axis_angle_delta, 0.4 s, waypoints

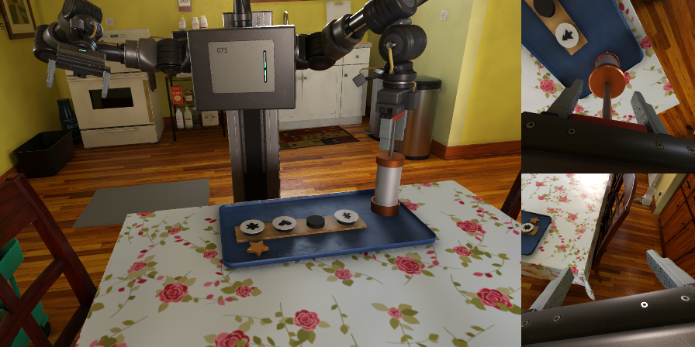R 498 -363 317, 79 21 -58, 46 -83 32, 110. L 551 396 187, 0 0 -100, -82 57 0, 73. Base. Camera 1356 174 458, -91 -10 -40, -9 100 -4

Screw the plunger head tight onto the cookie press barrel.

right position: 0.1 0.1 0.0; rotation: -0.70 0.71 -0.06 0.1
left position: 0.1 0.1 -0.3; rotation: -0.01 0.03 1.00 4.1; gripper: 8.2
base: 0.0 0.0 0.0
